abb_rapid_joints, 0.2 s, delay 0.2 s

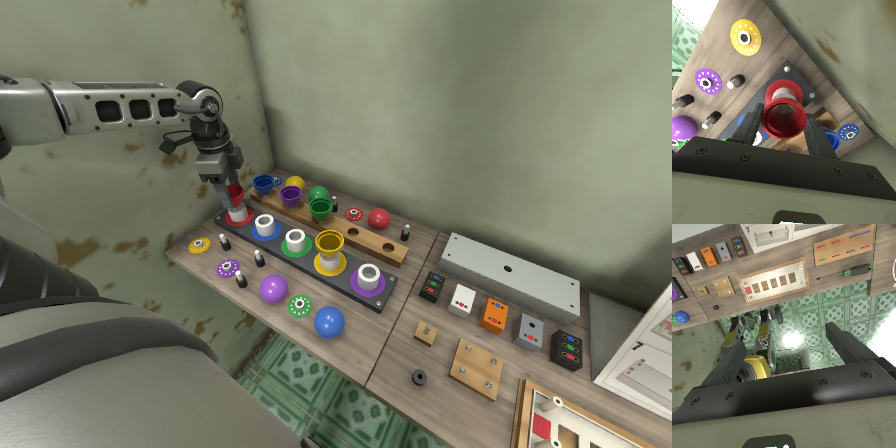R joints 13 124 20 121 -43 98 -143, 265 -305 1211, 0 0 -100, 0 -100 0, 110. L joints 100 83 -115 87 -88 75 -53, 386 515 913, 0 0 -100, 84 54 0, 55. Torso joints 441. Base. Head 33 46. Camera 108 44 1315, 58 38 -72, 55 -84 0
T_ROB_R: MoveAbsJ [12.7,123.9,20.5,121.3,-43.4,97.8,-142.9], vmax, fine, tool0;
T_ROB_R: g_MoveTo 110.0;
T_ROB_L: MoveAbsJ [99.7,82.6,-114.7,87.2,-87.9,75.0,-53.5], vmax, fine, tool0;
T_ROB_L: g_MoveTo 55.0;
Set_torso [440.8];
Set_base [0.0,0.0,0.0];
Set_head [33.1,45.7];

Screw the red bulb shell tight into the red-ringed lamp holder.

T_ROB_R: MoveAbsJ [12.8,124.1,20.4,121.1,-43.3,97.8,-143.0], vmax, fine, tool0;
T_ROB_L: MoveAbsJ [99.9,82.5,-114.9,87.3,-88.0,75.1,-107.3], vmax, fine, tool0;
T_ROB_L: g_MoveTo 51.2;
Set_torso [440.0];
Set_base [-0.1,0.0,0.0];
Set_head [33.0,45.7];
